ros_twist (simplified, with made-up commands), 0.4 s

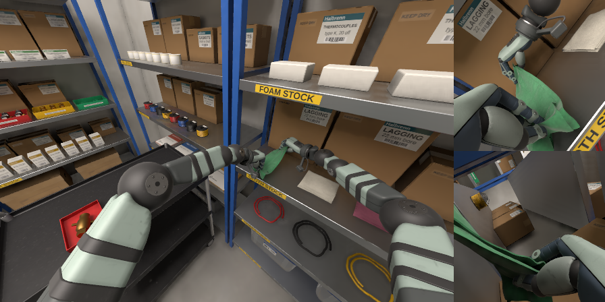R 753 -316 1020, 64 23 -73, 59 45 67, 0, tips 13 34 105, 20 43 106, 4 41 105, -11 38 102. L 633 -176 1006, 19 -24 -95, -58 76 -30, 0, tips 13 -31 105, 19 -42 105, 2 -38 106, -10 -38 102. Head -3 36. Camera 144 -7 1455, 81 -4 -58, -5 -100 0

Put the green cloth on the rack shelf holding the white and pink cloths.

right_twist: {linear: {x: 0.043, y: -0.020, z: -0.048}, angular: {x: 0.07, y: 0.02, z: 0.01}}
right_gripper: {position: 0.000}
right_thumb: {thumb_x: 0.000, thumb_y: 0.000, thumb_z: 0.000}
right_index: {index_x: 0.000, index_y: 0.000, index_z: 0.000}
right_middle: {middle_x: 0.000, middle_y: 0.000, middle_z: 0.000}
right_ring: {ring_x: 0.000, ring_y: 0.000, ring_z: 0.000}
left_twist: {linear: {x: 0.037, y: -0.031, z: -0.058}, angular: {x: 0.04, y: 0.02, z: 0.00}}
left_gripper: {position: 0.000}
left_thumb: {thumb_x: 0.000, thumb_y: 0.000, thumb_z: 0.000}
left_index: {index_x: 0.000, index_y: 0.000, index_z: 0.000}
left_middle: {middle_x: 0.000, middle_y: 0.000, middle_z: 0.000}
left_ring: {ring_x: 0.000, ring_y: 0.000, ring_z: 0.000}
head: {pan: 0.00, tilt: 0.00}
